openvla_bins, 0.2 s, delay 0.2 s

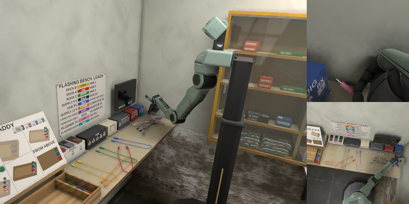R -35 100 2169, -49 72 50, 50 -23 83, 0, tips 22 45 129, 25 62 131, 8 54 76, -14 51 69. Base. Camera 817, 7 -95 -31

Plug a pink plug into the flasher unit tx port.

139 130 125 128 128 128 0 128 128 128 128 128 128 128 128 128 128 128 128 139 128 128
